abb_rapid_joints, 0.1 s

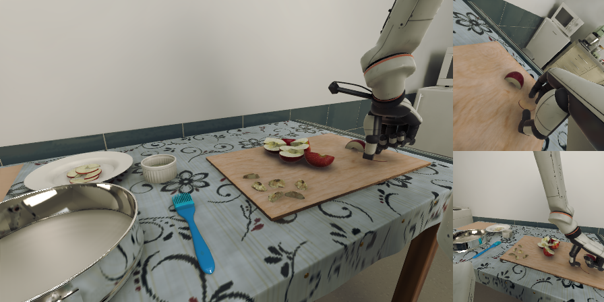R joints 76 33 120 -100 31 123, 112 -564 14, -1 -1 -100, -53 -85 2, 20, tips 24 38 155, 24 96 156, 9 62 105, -14 57 94, -30 56 85. Torso joints 503. Camera 338 154 273, 29 -89 -35, -95 -30 -2
MoveAbsJ [76.1,32.8,119.7,-99.6,30.6,123.2], vmax, fine, tool0;
g_MoveTo 19.8;
Set_thumb [23.8,37.6,154.7];
Set_index [24.2,95.8,156.0];
Set_middle [9.0,61.6,105.2];
Set_ring [-14.1,57.0,94.0];
Set_little [-30.4,55.7,85.0];
Set_torso [503.0];

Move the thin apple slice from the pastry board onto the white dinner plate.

MoveAbsJ [76.0,33.8,119.5,-101.8,30.8,125.8], vmax, fine, tool0;
g_MoveTo 19.6;
Set_thumb [23.7,37.6,154.1];
Set_index [24.2,95.9,156.0];
Set_middle [8.9,61.6,105.4];
Set_ring [-14.2,57.0,94.0];
Set_little [-30.0,55.8,85.1];
